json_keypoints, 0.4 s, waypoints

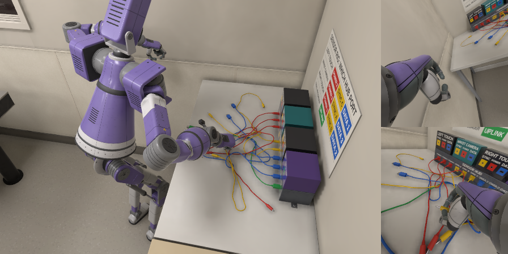R 245 -413 32, 19 26 -94, 81 -58 0, 0, tips 18 35 106, 19 55 108, 6 44 68, -10 40 61. L 428 188 188, 14 -12 -98, -77 60 -19, 7, tips 17 -31 106, 18 -63 108, 6 -43 74, -10 -40 66. Base. Camera -531 -922 1041, 53 49 -69, 66 -75 -3
{"right": {"points": [221.9, -444.9, 145.0, 236.9, -407.4, 31.5, 253.2, -419.0, 31.6], "thumb": [17.9, 35.0, 106.1], "index": [18.9, 54.6, 107.6], "middle": [6.2, 43.5, 68.4], "ring": [-10.1, 40.1, 60.6]}, "left": {"points": [411.4, 202.9, 306.2, 417.9, 196.6, 185.8, 439.0, 180.1, 190.9], "thumb": [17.0, -31.0, 106.2], "index": [17.9, -62.9, 108.1], "middle": [6.4, -43.5, 74.5], "ring": [-9.8, -40.3, 66.1]}, "base": [0.0, 0.0, 0.000]}

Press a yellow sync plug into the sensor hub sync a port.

{"right": {"points": [221.9, -445.1, 156.9, 238.5, -407.7, 43.6, 254.5, -420.2, 43.6], "thumb": [20.6, 57.3, 90.5], "index": [24.0, 32.9, 90.8], "middle": [6.2, 43.6, 64.2], "ring": [-10.2, 41.2, 57.1]}, "left": {"points": [411.4, 203.1, 305.8, 417.9, 196.8, 185.4, 439.0, 180.3, 190.4], "thumb": [17.3, -31.1, 105.7], "index": [17.9, -62.6, 108.1], "middle": [6.4, -43.6, 74.6], "ring": [-9.8, -39.9, 66.0]}, "base": [-0.1, -0.1, 0.000]}
